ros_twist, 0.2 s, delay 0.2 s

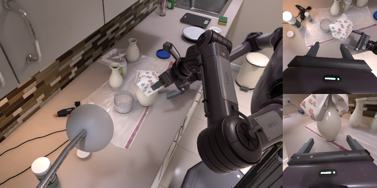R 513 -7 70, 62 74 -24, 77 -64 0, 110. L 469 166 270, 53 -17 -83, -31 -95 0, 70. Camera 269 761 827, 30 -64 -71, -88 -47 4

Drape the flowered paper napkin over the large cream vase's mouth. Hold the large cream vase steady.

right_twist: {linear: {x: -0.041, y: -0.052, z: 0.034}, angular: {x: 0.00, y: 0.00, z: 0.00}}
right_gripper: {position: 0.110}
left_twist: {linear: {x: 0.000, y: 0.000, z: 0.000}, angular: {x: 0.00, y: 0.00, z: 0.00}}
left_gripper: {position: 0.070}
